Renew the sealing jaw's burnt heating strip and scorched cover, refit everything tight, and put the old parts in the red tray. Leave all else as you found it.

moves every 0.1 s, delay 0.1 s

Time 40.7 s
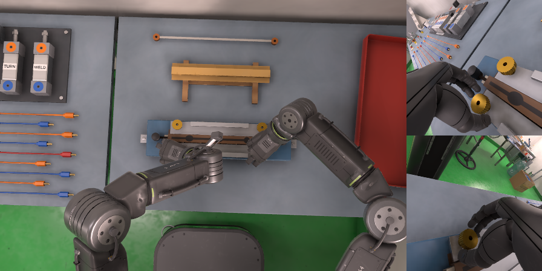C584 R537791270500600500426500433035t513515604i520563605m505563606r492534554l482533549e596733231 L480791272499600500592500461035t513485604i520437606m506437605r492466555l482467549e450702232

R500499499501566500500 L499499499500566499500l500500501e449497492
R499498498501575500500 L500499497500574499500e427513494
R499498498501573501500e528474466 L501499497500573499500e415532495
R498498499501568502500 L500499498500568499500e411549493
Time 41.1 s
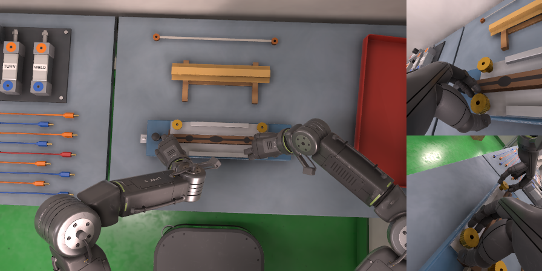C584 R538792270503600500400503497035t513515604i520563605m505563606r492534555l482533550e606729222 L480791272500600499545499411035t513485604i520437606m506437605r492466556l482467550e437701230

R497498499501561503500 L498499500501561499500e421552488
R498497498501553503500e475440491 L497499500502553499500
R499497497500546502500e473450495 L497499500502546499500e457529485
R500498496500541502500e487479499 L499499499501542499500e469522486
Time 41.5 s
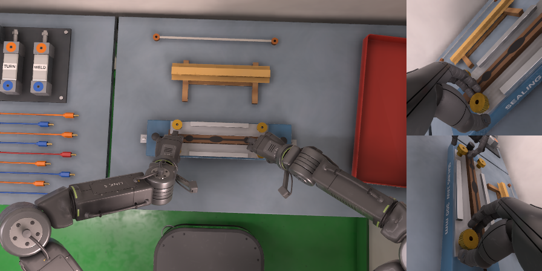C584 R537791271501600500421501561035t513515604i520563605m505563606r492534555l482533550e607714215 L480791272499600499479499402035t513485604i520437606m506437605r492466556l482467550e411715227

R500499498500541501500e503510503 L500499500500542499500
R499499500501547501500e512532509 L500500500500547500500
R500498502502552501500e506536516 L501499501500551499500e486518495
R500497502502558501500 L500498501501556499500e484540500
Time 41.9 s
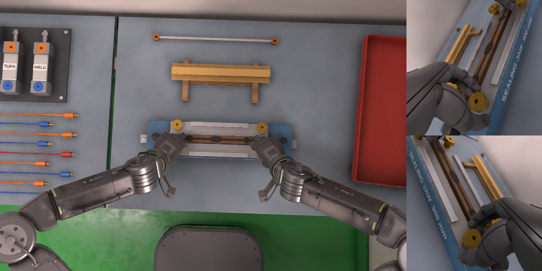C584 R537792269501600498458502591035t513515604i520563605m505563606r492534555l482533550e605712215 L480791271499600498434498425035t513485604i520437606m506437605r492466556l482467550e403720223

R500497501502561500500 L500499501501560498500e490553507
R499498500501565500500e452489531 L498500500500565498500
R499500500500570499500e430469529 L499500499500570498500
R500500499500573499500t500503500i500496500m500496500e413455522 L501498498500574498500t500497500i500505499m500503500
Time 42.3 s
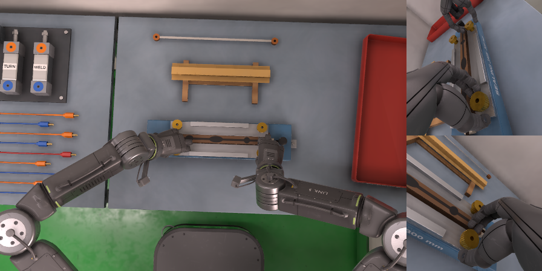C584 R537791270499600499526501597035t513515604i520563605m505563606r492534555l482533550e599716223 L479791272498600499402498482035t513485604i520437606m506437605r492466556l482467550e400733224

R501499499501569498500t500505500i500495500m500494500e409455513 L502498497500570497500t500495500i500506499m500505500e539517530
R501497499501564498500i500495500e421468507 L502498497499564498500i500506500e544502529
R501497499501554499500t500504500i500495500m500495500 L502499497499554499500t500496500i500499500m500499500e545483524
R500498499501536500500t500504500i500496500m500499499 L501498499500536500500t500496500e535477516
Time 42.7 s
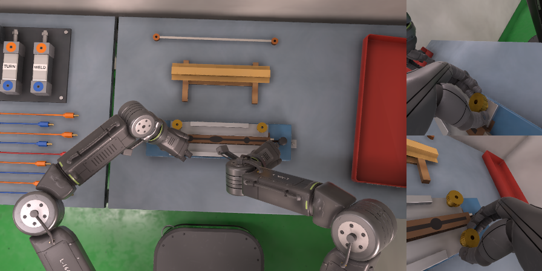C584 R537791270500600500585500552026t513520604i520558605m505559606r492534555l482533550e573703229 L480791272500600500417500555026t513480604i520442605m506441605r492466556l482467550e410739233

Rt500504500i500499500m500500499 Lt500496500
Rt501512497i499493498m500492497r500500499 Lt501488497i499508499m499508498r500500499
R500499498500495500500t503528489i498485495m499483494r500500498l500500498 L500498498500494500500t503470487i498519495m499517494r500500497l500500498
R500499499500471500500t504530487i497482494m499482493r500500497l501500498e512492493 L500499498500470500500t506458474i497525490m499524489l501500498
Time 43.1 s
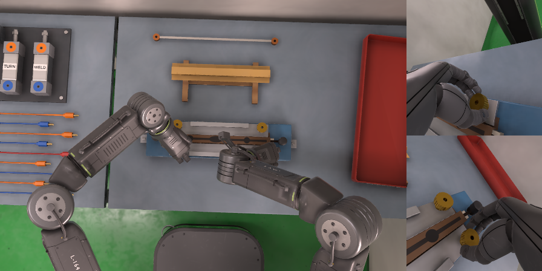C584 R537791270500600500595500531022t513523604i521557606m505558605r492534555l482533550e565702230 L480791272500600500431500573022t513477604i520443605m505441605r492466555l482467550e418733237

R501499499500447500500t504530486i497482493m499482492e531492488 L500499498501447501500t506457473i497523490
R500498498499430500500t502529487i497485494m500483493r500500498l501501498e554500485 L500499498501430501500t506458474i497524490m498523489r500500498l501500498
R500499497499425500500t501528488i498486495m500485494r500500498e579523486 L501499499501425500500t505461476i497522491m497522490r500500498
R499499498500427500500t500525490i498488496m501487495r500500498l500500498e590543484 L501499500501427499500t505465481i499520493m496520492r500500498l500500498
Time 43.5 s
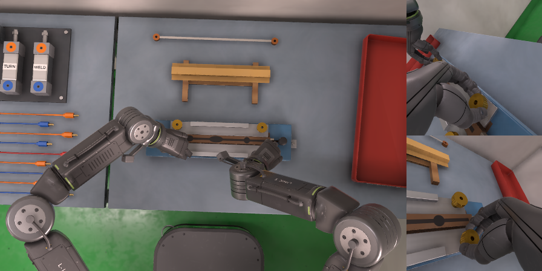C584 R537791270500600499564501577019t515524604i520555605m504556605r492534552l483533547e573700227 L480791271498600500403498524020t513475604i517444605m509442604r492466552l483467547e409730231

R500499499501431501500t498519493i498490497m501489496r500500498l500500498e589556480 L501499501501432498500t504470486i501517495m497517494r500500498l500500498e497449478
R501498499502441501500t498514495i498492497m501491496r500500498e571550477 L501499501501441498500t501476490i499514496m500513495r500500498
R502498500502451501500t499510497i498494498m501492497r500500498l500500498e551537478 L500499500501452498500t499481493i499511497m499510497r500500498l500500498e531439490
R501498500502459500500t499509498i498495499m501493498r500501498e535528481 L499499499500460498500t498485495i499507498m499506498r500500498l500499498e527458494
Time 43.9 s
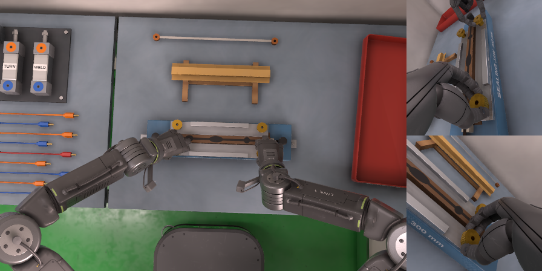C584 R537791270500600499494501600020t513523604i521555605m505557605r492534550l482533545e600714221 L480791272498600500412498452020t515477604i520445605m506444604r492466550l482467545e406715223

R501498500501464500500t500513496i498493498m500491497l500501499 L498499498500464499500t497489497i499504499m499504499r499499498e509487498
R500499500500464500500t500521493i498490497m499488496 L499500499500464500500e493513503
R500499499499457500500r499501499l500501499 L499500500501457500500t500484495i499508498m500509497l500499500e485533510
R500499500500450501500t500523492i498489497m500488495l500501499e512514493 L499499501502449500500t503475490i498514496m500515494r500499500e490542516
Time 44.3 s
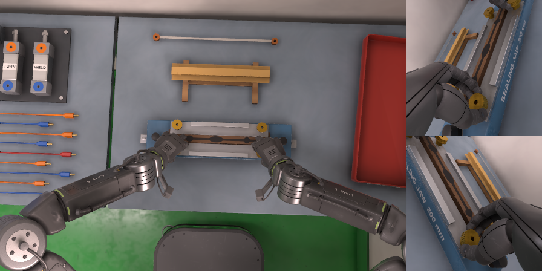C584 R537791270501600499453501588020t514523604i520555605m504556605r492535548l482534544e610721216 L480791271499600498439498421021t512476604i520443605m505441605r491466548l482466543e411706222

R501499501501444501500t500523491i498488496m501487494e512530498 L498499501502443500500t505470487i498517495m500518493
R501499501501441502500i498489496r500501499 L498499501502439500500r500499499
R501499501500438502500t500522492i499490497m500488496 L499499500501437501500r500499499l500499499e546493524
R500499501500432502500t499520493i498490497m499489496 L499499499501432501500t503473489i496514495m499514494e569471520
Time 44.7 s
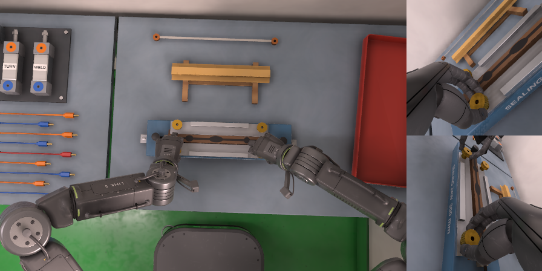C584 R538791270502600500411502545020t514523604i520555605m506556605r491536547l482535543e613728215 L480791272500600499498499400019t513476604i522445605m506443605r492465547l482465543e411716228

R499499501499427502500 L499499499500428501500t503477492i496511497m499512496e589455511
R499499500499424502500t498519493i498490497m500489496 L498499500501425501500t502482494i497509497m499509497e589461505
R498499500499425502500t497517494i498491497m500490496e451500540 L498499499501426502500t502487496i498507498m499507498e580476502
R497499500499442502500t499507498i499496499m500495499e456487531 L498499499501443501500t500494498i499503499m500503499e556491501
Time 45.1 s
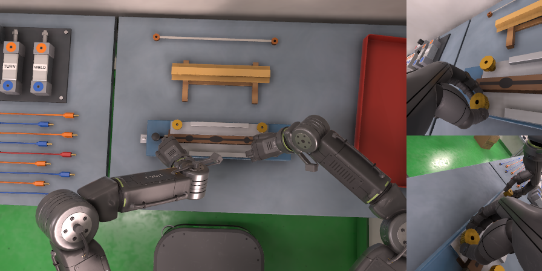C584 R538791270502600500406502466020t514524604i520555605m505557605r491536547l482535543e607737223 L480791272501600499571499429020t514477604i521444605m506443605r492464547l482464543e435705233

R497498500t501500500i500501500m500499500 L499499499501466501500t499499500i501500500m500499500
R497498500500485500500t501499500m500501500 Lt499500500i500499500m501498500
R498498499500495500500t499499500i500502500m500502500 L499499498i500498500m500498500
Rt498499500i500502500m500503500 Lt500500499i500497500m500497500
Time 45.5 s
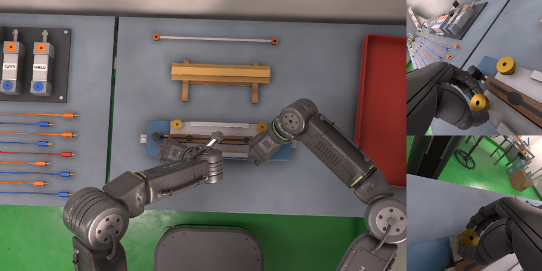C584 R538791270500600500427500432024t516520604i520557605m505557605r491536547l482535543e596733230 L480791272500600500593500463024t513480605i521443605m506442605r492464547l482464543e449702233

R499499499t499498500i500504500m500505500 Lt500502500i500496500m500496500
Rt498495500i500505500m500505500r500499504l500499503 Lt500506500i500494500m500495500r500500503l500501503
Rr500499503 Lt499506500i499496500m500497500r500501503
Rt498497500m501501500r500498506l501498505 Lt500503500r500502506l500501504
